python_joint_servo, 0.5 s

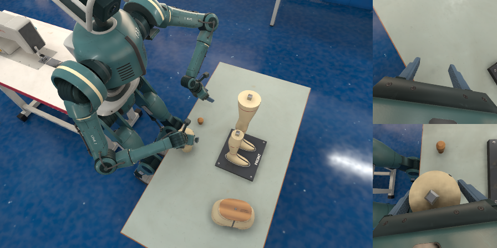R joints 16 24 -48 98 -124 74 -61, 327 -17 106, -14 53 -84, 97 25 0, 110. L joints 59 46 -125 114 -163 84 150, 315 297 81, 37 44 -82, 76 -65 0, 72. Torso joints 391. Base. Camera 662 -525 1175, -29 46 -84, 89 45 -6
right.servo_j([0.282, 0.414, -0.841, 1.711, -2.160, 1.291, -1.070])
right.gripper.move(0.110)
left.servo_j([1.029, 0.805, -2.176, 1.986, -2.846, 1.465, 2.617])
left.gripper.move(0.072)
torso.move(0.391)
base.move(0.000, 0.000, 0.000)

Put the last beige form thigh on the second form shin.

right.servo_j([0.274, 0.405, -0.829, 1.709, -2.170, 1.301, -1.076])
right.gripper.move(0.079)
left.servo_j([1.028, 0.804, -2.176, 1.984, -2.846, 1.463, 2.617])
